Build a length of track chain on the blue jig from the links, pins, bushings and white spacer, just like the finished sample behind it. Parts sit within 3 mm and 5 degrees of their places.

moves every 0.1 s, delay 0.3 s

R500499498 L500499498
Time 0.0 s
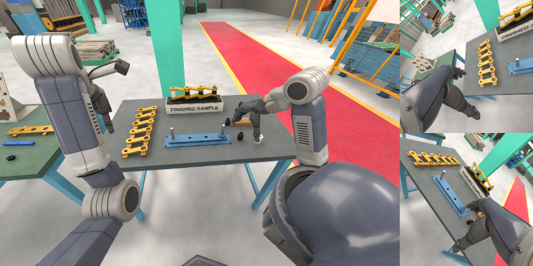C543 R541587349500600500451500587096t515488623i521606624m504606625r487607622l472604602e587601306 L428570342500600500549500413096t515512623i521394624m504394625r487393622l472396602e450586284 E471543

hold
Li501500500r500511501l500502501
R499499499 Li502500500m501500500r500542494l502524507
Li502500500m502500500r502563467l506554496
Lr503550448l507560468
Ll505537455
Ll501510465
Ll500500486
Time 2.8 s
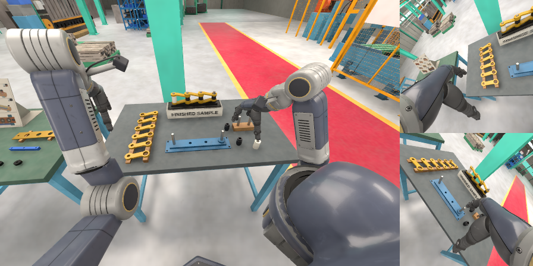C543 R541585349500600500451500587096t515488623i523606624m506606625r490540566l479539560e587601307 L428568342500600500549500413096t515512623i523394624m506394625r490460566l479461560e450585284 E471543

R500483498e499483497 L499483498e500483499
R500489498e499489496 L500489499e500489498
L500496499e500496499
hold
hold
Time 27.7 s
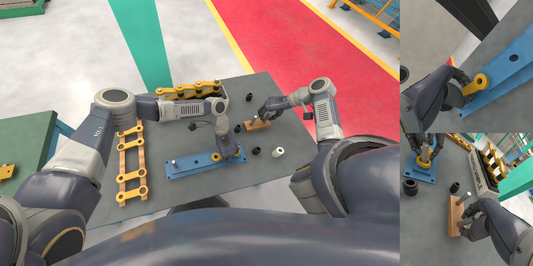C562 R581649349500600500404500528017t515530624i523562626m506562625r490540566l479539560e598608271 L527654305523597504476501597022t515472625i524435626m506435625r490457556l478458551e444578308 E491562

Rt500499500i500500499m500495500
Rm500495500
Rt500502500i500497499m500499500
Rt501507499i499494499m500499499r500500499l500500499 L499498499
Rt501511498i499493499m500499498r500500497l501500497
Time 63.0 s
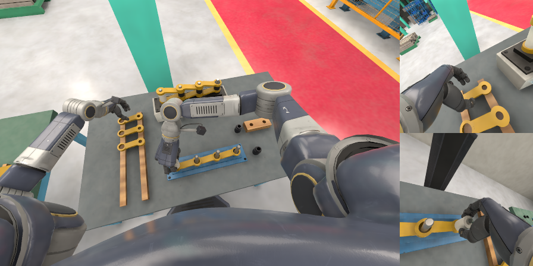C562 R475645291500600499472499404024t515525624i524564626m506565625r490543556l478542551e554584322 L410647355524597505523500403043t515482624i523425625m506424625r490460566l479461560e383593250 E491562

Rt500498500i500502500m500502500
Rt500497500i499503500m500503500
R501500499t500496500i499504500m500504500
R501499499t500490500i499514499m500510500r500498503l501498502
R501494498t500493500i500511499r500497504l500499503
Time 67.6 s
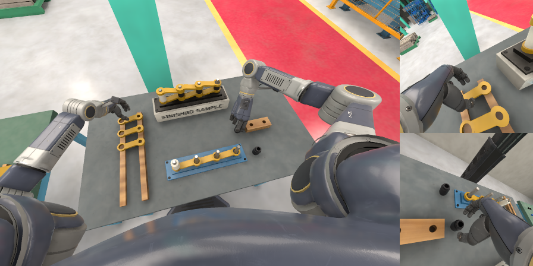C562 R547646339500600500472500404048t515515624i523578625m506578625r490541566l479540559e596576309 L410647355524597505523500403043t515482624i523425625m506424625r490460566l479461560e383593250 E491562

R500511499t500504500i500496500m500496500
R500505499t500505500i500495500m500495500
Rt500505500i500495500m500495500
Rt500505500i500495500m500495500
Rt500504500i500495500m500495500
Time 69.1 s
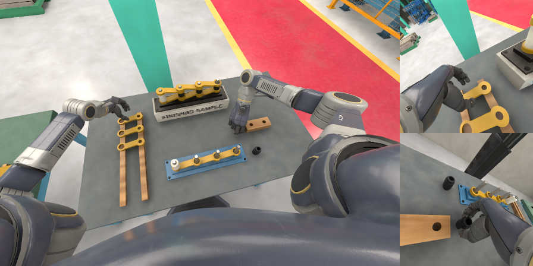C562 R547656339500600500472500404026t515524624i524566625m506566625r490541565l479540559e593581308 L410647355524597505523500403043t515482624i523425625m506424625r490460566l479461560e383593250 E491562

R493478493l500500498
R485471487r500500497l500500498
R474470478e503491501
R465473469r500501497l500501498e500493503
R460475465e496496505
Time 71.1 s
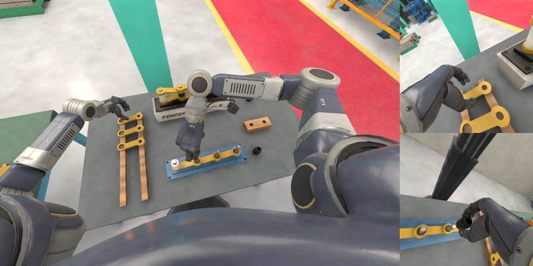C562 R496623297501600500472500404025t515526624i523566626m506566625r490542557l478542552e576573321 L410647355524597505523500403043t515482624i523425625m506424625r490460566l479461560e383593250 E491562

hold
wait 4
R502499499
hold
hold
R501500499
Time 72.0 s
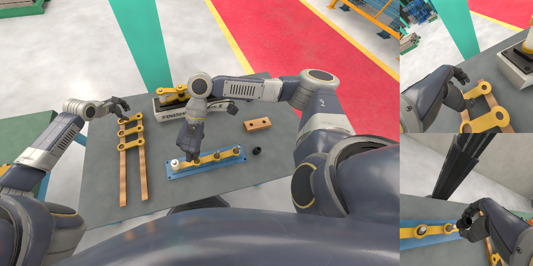C562 R496623297500600500472500404025t515526624i523566626m506566625r490542557l478542552e576574321 L410647355524597505523500403043t515482624i523425625m506424625r490460566l479461560e383593250 E491562

hold
R501500499 L501500499
R501504499 L501505499
R501510499 L501510498
R501512500 L501516498
R501512499499499500500 L501520498t500496500i500503500m500504500e504506501
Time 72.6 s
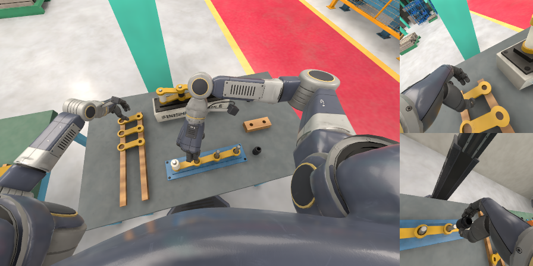C562 R496624297500600500472500404025t515526624i523566626m506566625r490542557l478542552e576574321 L410647355524597505523500403043t515482624i523425625m506424625r490460566l479461560e383593250 E491562

R501511499 L501517499t500488500i500511500m500511500
R501511499500500500500 L500510499i500511500m500511500
R501512499 L501504499t500496500i500505500m500504500
R501515499e500504499 Lt501490497i500504498m500504498r500500499l500500499
R502519498 Lt502474491i499511496m500511495r500500497l501500497
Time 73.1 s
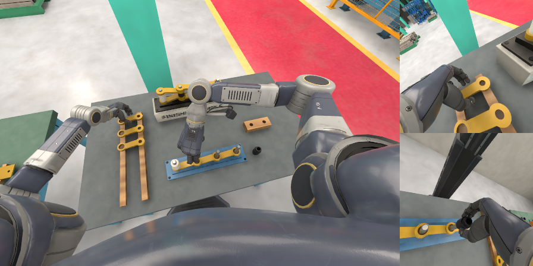C562 R496630297501600499473499404025t515526624i523566626m506566625r490542557l478542552e576577320 L410655354524597505523500403034t515478624i523429625m506429625r490460566l479461560e385596250 E491562

R502522498 Lt504462483i498519494m499518492
R501519498 Li497519494r500500497l501499497
R501515499 L501499499t504463483i497520493m499519492r500500497l501500497
R501511499 Ll501500498
R501509499 Lt505463482r500500497l500500498
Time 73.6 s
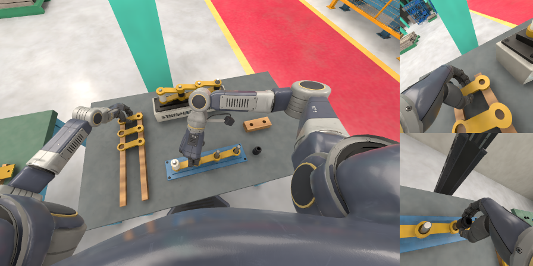C562 R497640297500600499472499404025t515526624i523566626m506566625r490542557l478542552e576581319 L410656354524597505523500403022t515471624i524434625m506434624r490460563l479461557e385597250 E491562

R500507501 Ll500500498
R500506502
R500503501 Lt504464483r500499498l500499498
Lt504465484i497519493m499518492
hold
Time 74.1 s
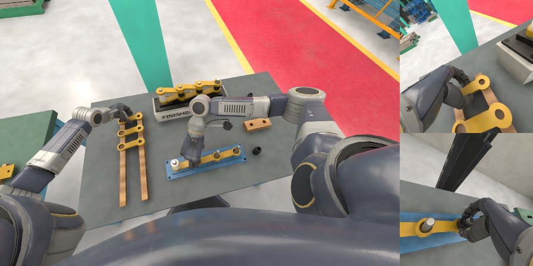C562 R496646297500600499472499404025t515526624i523566626m506566625r490542557l478542552e575585317 L410656354524597506524500403021t515470624i524434625m507434625r490460559l479461554e385597250 E491562

Lt504466485i497518494m499517493r499499499l500499499
Lt504467486
Lr500499499l500499499
Rt500510497i500494498r500501499l500500499 Lr500498499
hold
Rt500508499i500495499m500496499 L501499499
Rt500503500i499498500m500499500l500500501 L501493499t504468486i498517494
Rt500499500i499501500m500501500r500499501 L502486498500501501500
Rt500498500i499502500m500502500 L506478496502506502500
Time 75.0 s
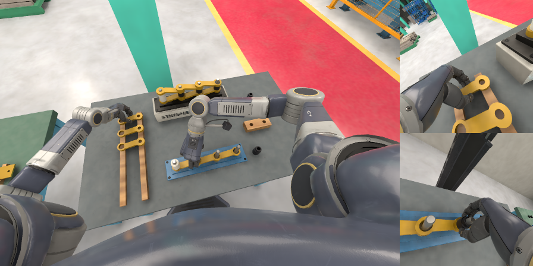C562 R496647297500600499472499404025t515526624i524566625m506566625r490543556l478542551e575585317 L410656354524597506523500403021t515471624i523434625m507434625r490457556l478458551e385597250 E491562

Rt500497500i500503500m500503500 L513473491503513502500
R501500499t500496500i500504500m500504500 L522477483504524504500e488483492
R501499499t500491500i500510500m500510500r500500503l501498503 L530485476505534507500e488481492
R501493499i500508500m500508500r500499504l500499503 L535489473506539508500e491484494
R502485499t500495500l501498505e500490504 L537489472505541507500
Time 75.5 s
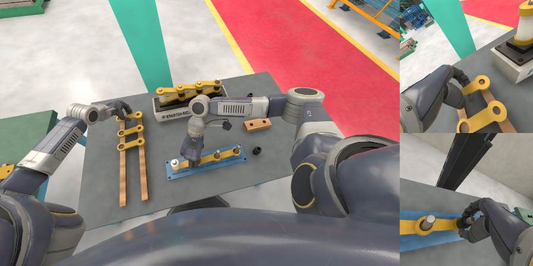C562 R496647297500600499472499404030t515524624i523569626m506569626r490542557l478542552e575585317 L413648352522597505514502401021t516471624i523434625m507434625r490457556l478458551e383594248 E491562

R504473499r500498504l500500503e504485505 L537490471504543507500
R509464500l500500503e509484503 L538490471503544507500
R523468503r500499503l500500502e521484497 L539490471502543507500
R537479506r500500502e533487489 L539489471501543506500
R551491509r500500502l501500501e543490479 L539489471499544506500
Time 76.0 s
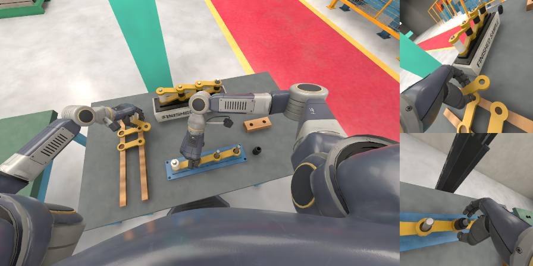C562 R497641297500600499472499404048t515515624i524578626m506578626r490540562l478540557e576581318 L430643338511599502444508417021t516471624i523434625m507434625r490457556l478458551e378586246 E491562

R560499510l501500501e548493470 L540490471498544506500
R564503511r500501501e547494464 L539490471497543506500
R564504511e543491462 L538490471496543506500
R564503511501500499500e536489462 L537490471495543506500
R563503511e531488463 L537491471494543505500
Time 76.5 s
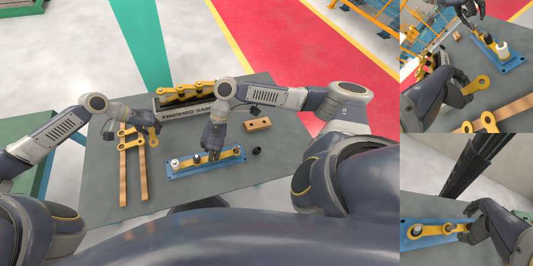C562 R518631302500600499472499404048t515515624i524578626m506578626r490539565l479540559e595575310 L450638323499600500401499485021t516471624i523434625m507434625r490457556l478458551e379580260 E491562

R561505510e523491467 L537491471493542505500
R556509509e517493472 L537491471492542505500
R542519507e509500482 L535491473492540504500
R526528504e502507492 L532492475492536503500
R512526502 L524498480493528503500
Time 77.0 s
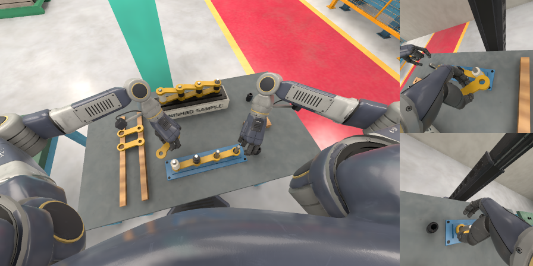C562 R552633308500600500472500404048t515515624i524578626m506578626r490540566l479540559e614570288 L470633307486599497422491562021t516471624i523434625m507434625r490457556l478458551e394574288 E491562

R503518500 L516504485495520502500t502468486
R498509499 L508509490497511501500
L502511495
L499507498500500500500
hold
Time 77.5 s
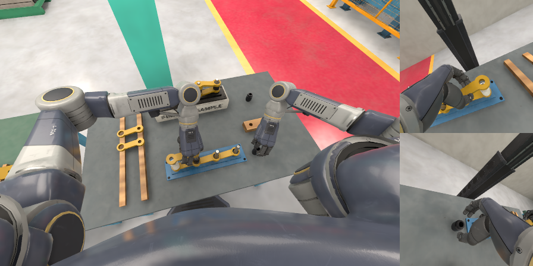C562 R565645310500600500472500404048t515515624i524578626m506578626r490540566l479540559e616573282 L484632295477597495473499596021t516471624i523434625m507434625r490457556l478458551e420573305 E491562

L500499499
hold
hold
hold
R498499499 L498499499
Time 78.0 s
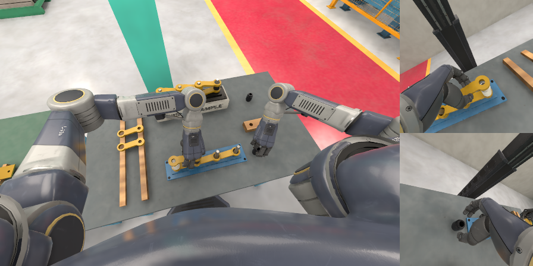C562 R565646310500600500472500404048t515515624i524578626m506578626r490540566l479540559e616573283 L485635294476597494476500597021t515471624i523434625m507434625r490457556l478458551e422575305 E491562

R497499499 L497499499
hold
R499499498
hold
hold
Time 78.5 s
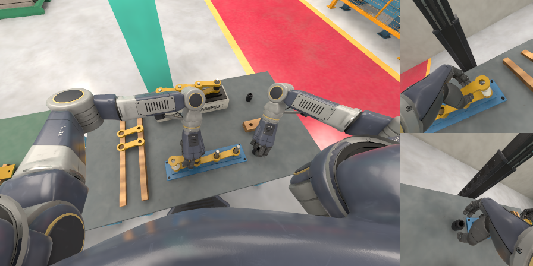C562 R565646310500600500472500404048t515515624i524578626m506578626r490540566l479540559e616573283 L485635294476597494476500597021t515471624i523434625m507434625r490457556l478458551e422575305 E491562

hold
R499499499
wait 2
R499505499 L499499499500501501500
R499511498 L499500499
R498516498 L499502499500500501500
R499519499t500505500i500495500m500495500 L499504499
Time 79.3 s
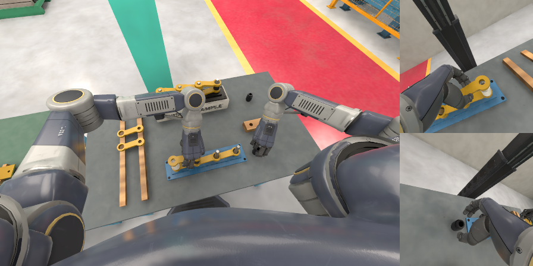C562 R565646310500600500472500404048t515515624i524578626m506578626r490540566l479540559e616573283 L485635294476597494476500597021t515471624i523434625m507434625r490457556l478458551e422575305 E491562

R499516499i500494500m500494500 L499505499t504469487
R499511499t500505500i500494500m500494500 L500504499
Rt500505500i500494500m500494500e499500503 L500503498499501500500
Rt500504500i500494500m500494500 L499503498499502500500
Rt500504500i500493500m500494500 L499502499500501500500
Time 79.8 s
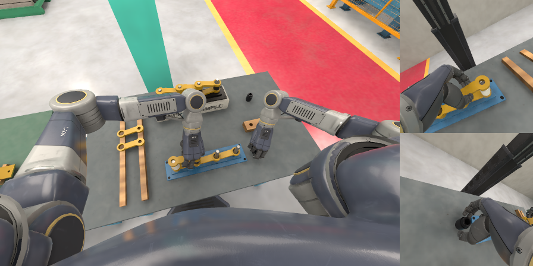C562 R564655310500600500472500404039t515519625i524573626m506573626r490540566l479540559e614578283 L485637294475597494476500597021t515471624i523434625m507434625r490457556l478458551e423576305 E491562

Rt500505500i500493500m500494500 L499501500501498500500
Rt500505500i500499500m500494500 L499501500501496500500
Rt500502499i500497499m500498499 L499500500501497500500
Rt500506498i499495498m500498498 L499501499500500500500
Rt501509498i499493498m500496498r500500497l500500497 L500503498500502500500e502498501
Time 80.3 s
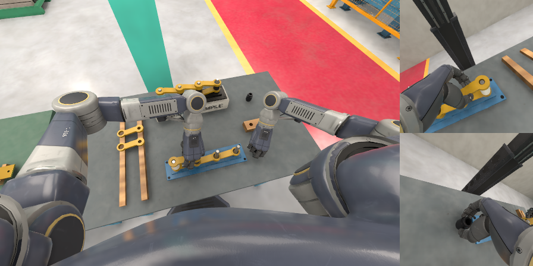C562 R564655310500600500472500404026t515524625i524566626m506565626r490540566l479540559e614577284 L485639295475597494476500597021t516471624i523434625m507434625r490457556l478458551e423577305 E491562

L500505498500502500500e503499501
Rt501509498i499495499r500500497 L499504499e502501500
Rt501509498r500500497l501501498 Le500501500
Rt501510498l501501498
Rr500500497l501501498
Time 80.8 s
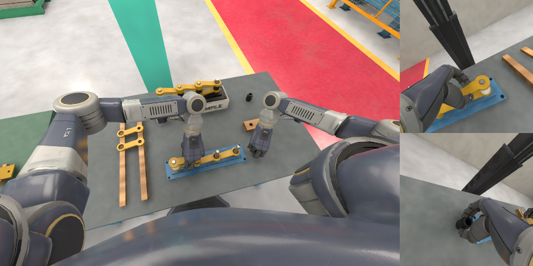C562 R564655310500600500472500404025t515524624i524565625m506564625r490540563l479540557e614578283 L485641295475597494476500597021t516471624i523434625m507434625r490457556l478458551e423577305 E491562

Ri499494498r500500497l500500498
Rm500496498l500500498
Rr500501497l500500498
hold
Rt501511498l500501498
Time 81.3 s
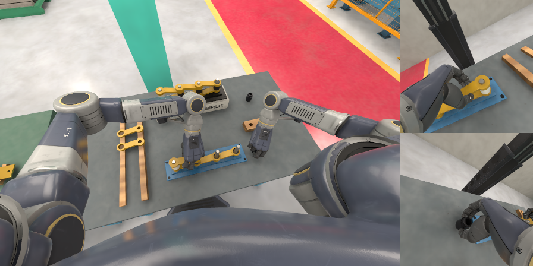C562 R564655310500600500472500404025t515524624i524565625m506564626r490540559l479541554e614577283 L485641295475597494476500597021t516471624i523434625m507434625r490457556l478458551e423577305 E491562

Rr499501499 L500500498t502476491i499513496m499513494
Lt500492498i500504499m499505499
Rr500502499 L499500499t500501500i500499500m500499500
Lt500502500i499498500m500498500
Rt501512497m500495498 Lt500502500i499497500m501497500
Lt500503500i500496500m500496500
Ri499493498 L499499499t500509500i500491500m500491500r500502503l500501504
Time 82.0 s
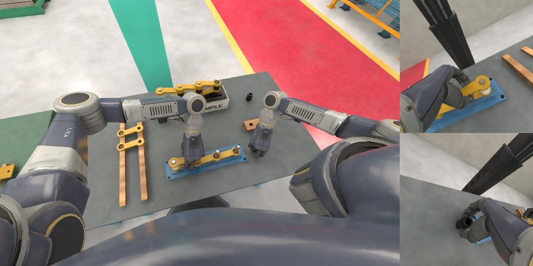C562 R564655310500600500472500404025t515525624i524565625m506564625r490543556l478542551e614577284 L485641295475597494476500597025t516473624i523433625m506433625r490457556l478458551e423577305 E491562

L499493498t500508500i501494500m500494500r500503504l500501503
L499486499500499500500t500505500i501497500r500501505l501502506
L496476501501496499500r500501503l500501503
L491470503503491499500l500500503e480485497
R499493499 L483477507505481498500r500500502l500500502e465485489
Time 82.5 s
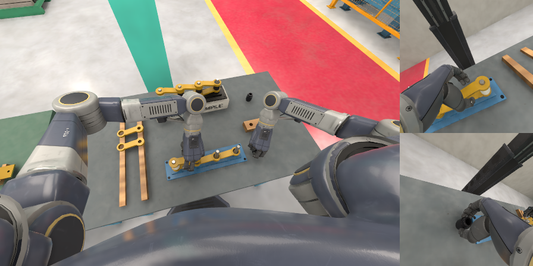C562 R564655310500600500472500404024t515525624i524565625m507564625r490543556l478542551e614577283 L485639295475597494476500597042t515481624i523424625m507425625r490459559l478460554e423577305 E491562

R499484499 L476488512507472497500r500500502
R499470498 L469497515508464496500r500500502
R497458498 L465503517509459496500r500500502l501500501e442504453
R490452497500501500500e505479502 L464506518508458495500r500500502e448507446
R481453495500504500500e502481505 L465506518508458495500r500500502e456510441
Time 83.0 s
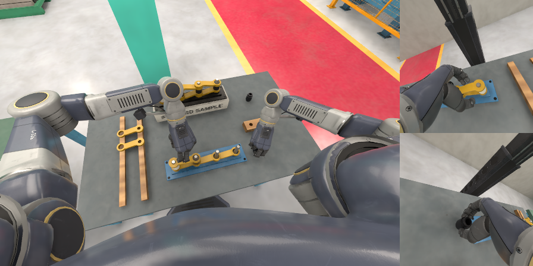C562 R564651310500600500472500404024t515525624i524565625m507564625r490543556l478542551e614576283 L477629299481598495445493583042t515482624i524425625m507425625r490460563l478461558e408571300 E491562

R466463493500507500500e497490512 L465506518507457495500e465511439
R452473492500510500500e491498519 L465506519505457494500e473511440
R444479491500512501500e486503525 L464507519504457494500e482511442
R442482490500513501500e483503527 L464506519503457494500e489511446
R443484489500512501500e480503529 L465506519502457493500e494511451
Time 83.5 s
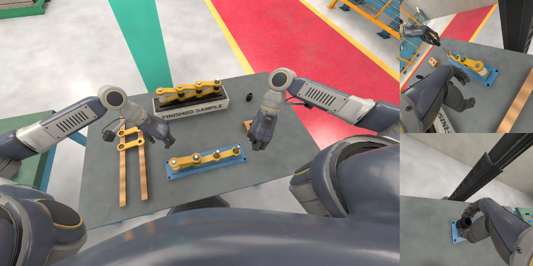C562 R553628308500600501465501406024t515525624i524565625m507564625r490543556l478542551e616567285 L458632310493600498401493515042t515482624i524425625m507425625r490460566l479461559e382576270 E491562

R447485490500511501500e480502528 L466506518501457493500
R459491492500509501500e481501523 L466506518500457494500
R471499495500507501500 L466506518499457493500
R484507497500504501500 L466506519497457493500
R494511498 L466506519496458493500
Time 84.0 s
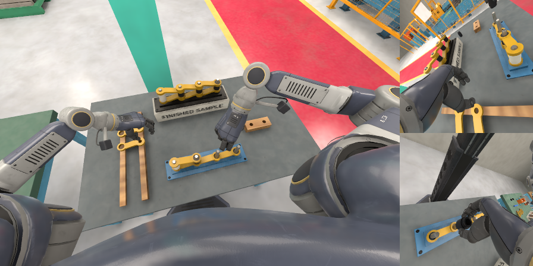C562 R524619303500600500445501416024t515525624i524565625m507564625r490543556l478542551e607568300 L440636321507600501422506437042t515482624i524425625m507425625r490460566l479461559e376582242 E491562

R499508500 L467506519495458493500
L468506517495460492500
L473509514495467494500
L480513510495476496500
L490514506497487498500
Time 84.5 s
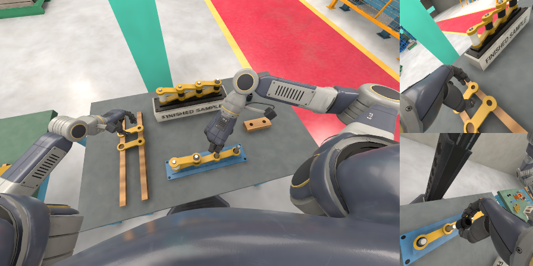C562 R517623303500600500441500419024t515525624i524565625m507564625r490543556l478542551e603570304 L421639332519598504492506400042t515482624i524425625m507425625r490460566l479461559e379589231 E491562

L497513502499495500500
L500508499
hold
L501500499500500500500
hold
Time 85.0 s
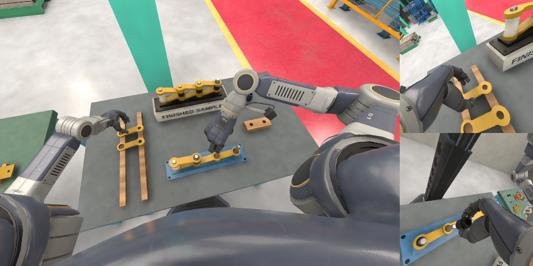C562 R517623303500600500441500419024t515525624i524565625m507564625r490543556l478542551e603571304 L414646336524597505523500403042t515482624i524425625m507425625r490460566l479461559e385598232 E491562

hold
L500499499
R501500499
R502500499 L501498499
hold
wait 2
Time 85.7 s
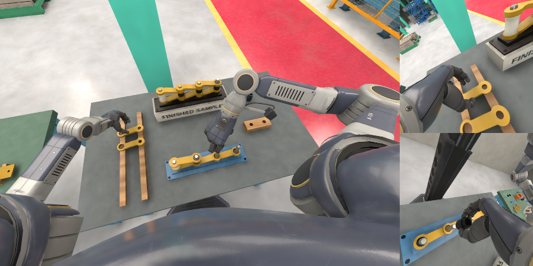C562 R518623303500600500442500419024t515525624i524565625m507564625r490543556l478542551e603571304 L414646336524597505523500403042t515482624i524425625m507425625r490460566l479461559e385598232 E491562

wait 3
R500504498500500499500t502512497m499495498 L500505499
R500510498 L501512499
R500512498499500499500 L501518499e504505500
R500512498 L500520499t500496500i500504500m500504500e504505500
R500511499 L500516499t500489500i500512500m500512500e504505500
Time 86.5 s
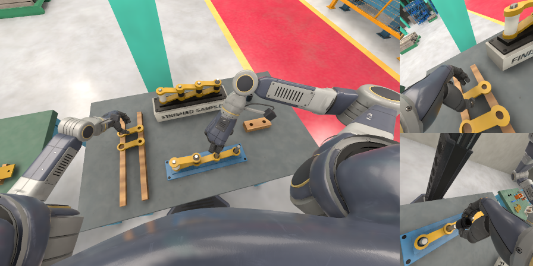C562 R518624302501600500442500419024t515525624i524565625m506564625r490543556l478542551e603571304 L414648337524597505523500403042t515482624i524425625m507425625r490460566l479461559e385598232 E491562

R500511499 L501511499t499489500
R500512499 Lt499490500i500505500m500505500
R501514498 L501501498t500501500
R501519498e498506499 Lt502487496i499508498m499507497r500500499l500500499
R500522499e498507499 Lt503472489i497516495m499516493r500500497l500500497
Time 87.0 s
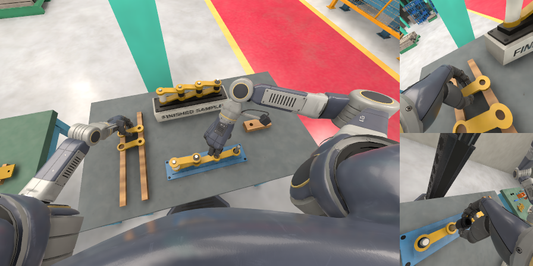C562 R518632302501600499442500419024t516525624i524565625m506564625r490543556l478542551e602574304 L414656337524597506523500403025t515474624i524434626m507434626r490460566l479461559e387601232 E491562

R500519499e497508499 Lt505462482i497521492m499520490
R501515499e498507499 Lm499519491r500500497
R501511498 Lt505462482i497521492m498520491r500500497l501499498
R500508499 Ll501499498
R500507500t500512497i499493499m500496499 Lt504464484r500500497l501499498
